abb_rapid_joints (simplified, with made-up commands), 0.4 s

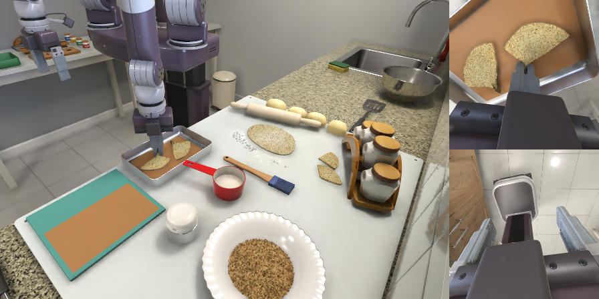R joints -12 9 23 126 0 21 12, 325 -132 152, 0 0 -100, 0 -100 0, 94. L joints 18 32 33 113 3 3 19, 337 276 21, -1 0 -100, 63 -78 0, 3. Torso joints 820. Base. Camera 749 699 458, -71 -37 -60, -49 87 4
T_ROB_R: MoveAbsJ [-12.1,9.0,23.5,126.3,0.0,21.3,12.0], v10, fine, tool0;
T_ROB_R: g_MoveTo 94.0;
T_ROB_L: MoveAbsJ [17.6,32.3,32.5,112.7,2.6,2.8,18.6], v10, fine, tool0;
T_ROB_L: g_MoveTo 2.9;
Set_torso [820.4];
Set_base [0.0,0.0,0.0];

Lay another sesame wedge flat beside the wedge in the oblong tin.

T_ROB_L: MoveAbsJ [17.7,32.4,32.5,112.6,2.8,2.7,18.8], v10, fine, tool0;
T_ROB_L: g_MoveTo 22.9;
